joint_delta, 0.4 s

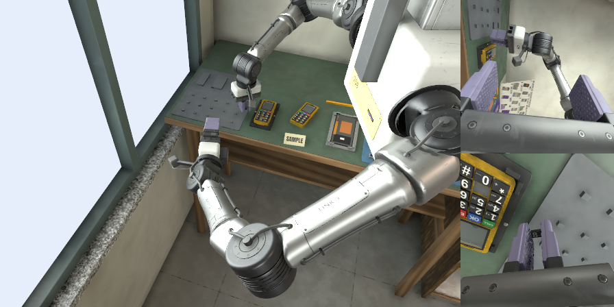R joints 20 70 -54 120 55 -73 119, 331 -370 905, 0 0 -100, 95 32 0, 14. L joints 67 25 -105 92 20 31 132, 445 -81 1045, -12 -99 0, 0 0 100, 94. Torso joints 468. Base. Camera 433 661 1787, -3 -67 -74, -100 4 1

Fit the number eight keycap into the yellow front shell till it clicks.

R519517461539488506178496 B500500500
